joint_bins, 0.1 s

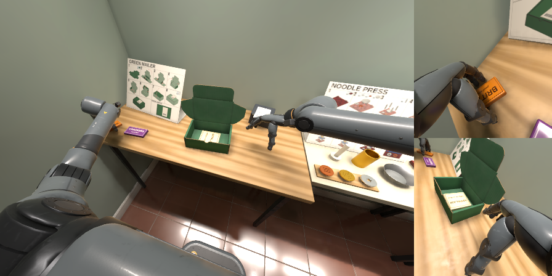R joints 91 68 -95 112 99 -32 22, 575 -61 932, -17 20 -96, 75 66 0, 96, tips 17 -19 119, 30 111 122, 6 113 121, -19 113 118. L joints 16 53 7 62 21 -65 51, 527 731 820, 5 -1 -100, -41 -91 -1, 76, tips 17 0 124, 28 -92 125, 6 -92 124, -17 -93 121. Torso joints 598. Head 18 47. Camera 126 25 1353, 65 21 -73, 31 -95 0

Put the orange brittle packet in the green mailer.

128 128 128 128 128 128 128 255 128 128 128 128 128 128 128 128 128 128 128 128 128 128 128 128 128 128 128 145 128 126 128 128 130 128 128 131 129 128 129 128 128 128 128
